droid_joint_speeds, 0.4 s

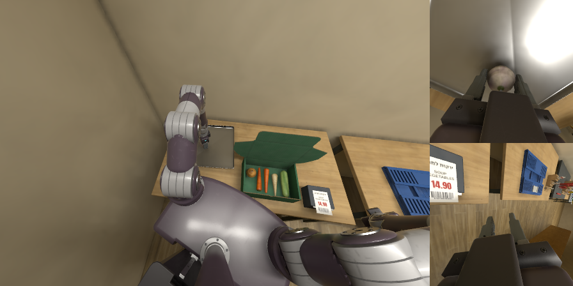R joints 48 10 41 115 -1 -28 -89, 341 -499 256, 45 -49 -75, 50 -56 66, 34. L joints 26 55 33 81 0 12 -64, 403 353 31, 0 0 -100, -62 -78 0, 61. Torso joints 847. Base. Camera 1 34 887, 44 26 -86, 50 -87 0

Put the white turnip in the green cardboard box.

[0.01, 0.00, 0.00, 0.00, -0.01, 0.00, 0.01, 0.63, -0.03, -0.50, 0.02, 0.38, 0.00, 0.10, 0.03, 0.42, 0.000, 0.000, 0.000, 0.000]
